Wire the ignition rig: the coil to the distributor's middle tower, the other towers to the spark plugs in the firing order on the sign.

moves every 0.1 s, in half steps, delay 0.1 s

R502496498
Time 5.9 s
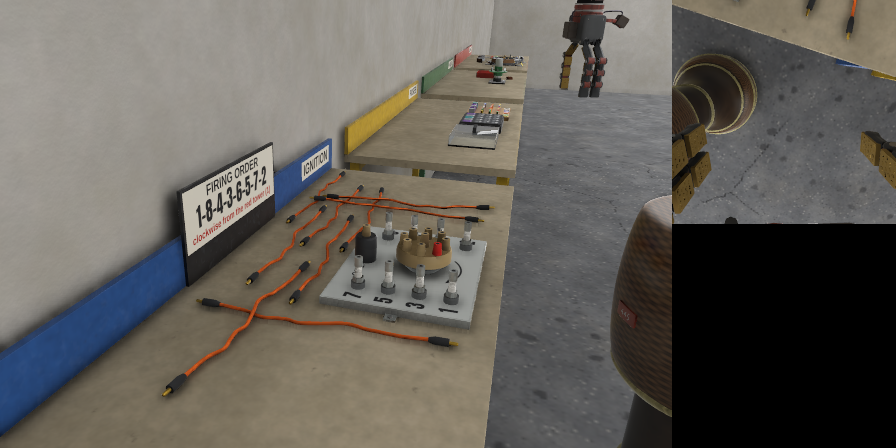C522 R650554598500600500498500600132e675440508

R502492498
R504478497e498482502
R504460497e500464502
R502444500e500454502
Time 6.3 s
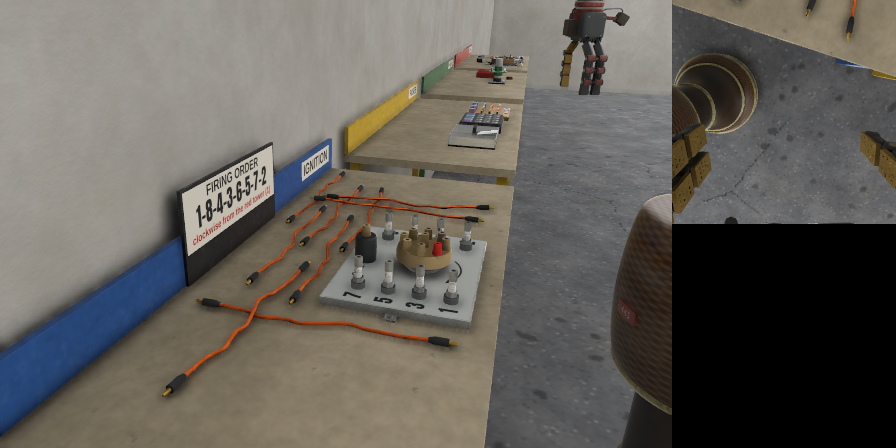C522 R650550598500600500498500600132e675436507

R502446498e500456502
R502448498e500458502
R504456497e498458502
R504462497e499460506
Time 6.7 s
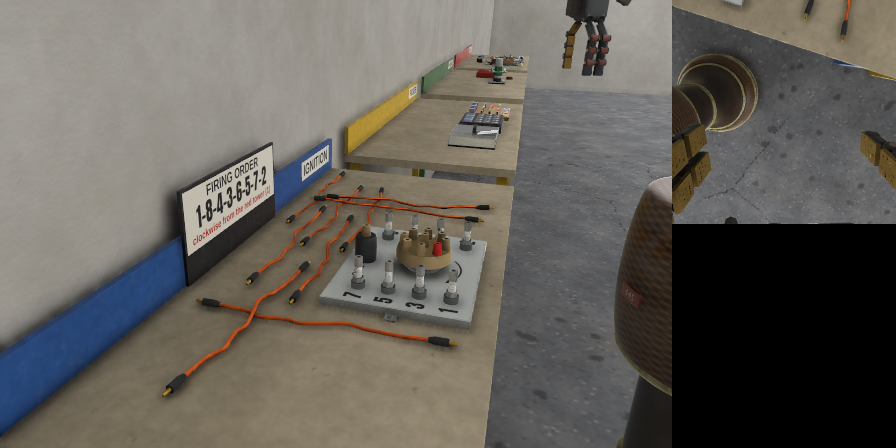C522 R650541598500600500498500600132e675429507

R504472497e498464509
hold
hold
hold
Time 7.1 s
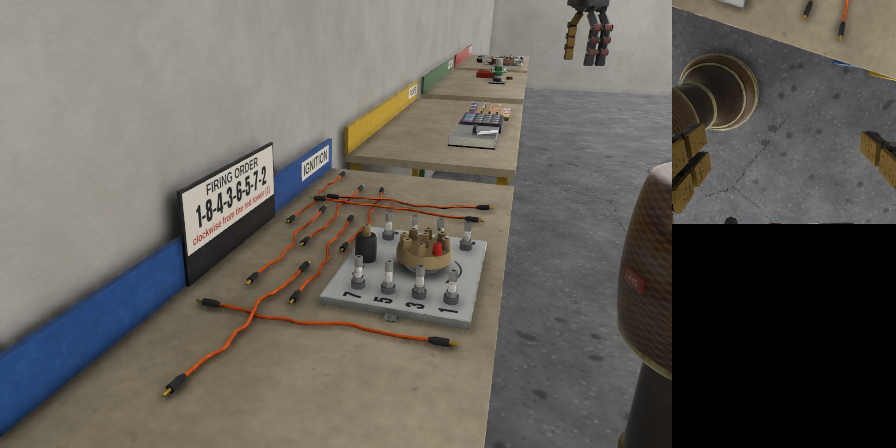C522 R650537598500600500498500600132e675422508

hold
hold
R493514507500502500460
R481536518500502500460
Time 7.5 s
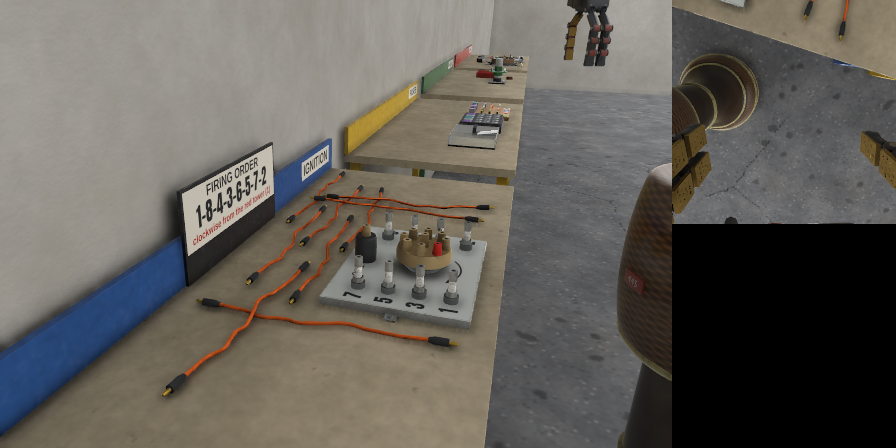C522 R650537598500600500498500600132e675422508

R468562533502502498460
R459578541501504496500
R452592546501506496500
R451598549504506497500
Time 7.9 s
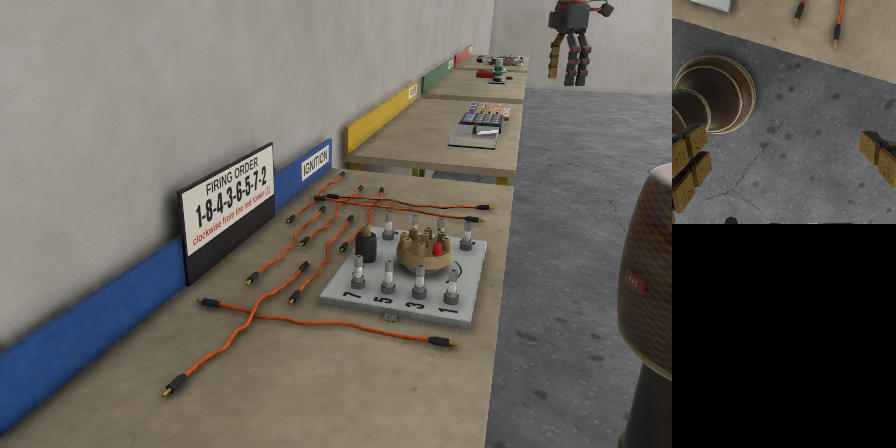C522 R643551606503600499501501600129e670427519

R450600547504506497460
R450598547504506497460
R451598549502506498460
R451600549501506496460
